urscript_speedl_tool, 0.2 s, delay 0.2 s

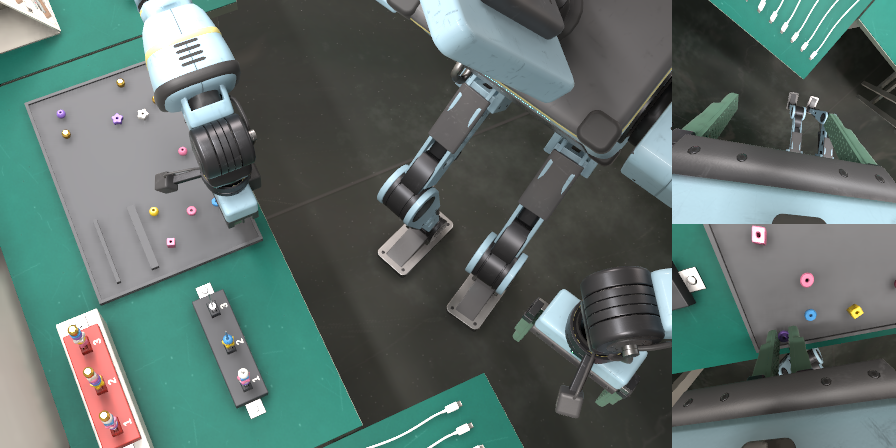R -104 1263 553, 0 100 -1, -42 1 91, 13. L 314 1043 268, 0 100 0, -77 0 64, 110. Base. Camera 2099, 4 92 39, 100 -4 0

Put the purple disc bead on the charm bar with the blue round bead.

speedl(in_tool([0.072, -0.164, -0.126, 0.00, 0.00, 0.00]), a=5) # right
rq_move(231) # right
speedl(in_tool([0.000, 0.000, 0.000, 0.00, 0.00, 0.00]), a=5) # left
rq_move(0) # left
set_base([0.000, 0.000, 0.00])
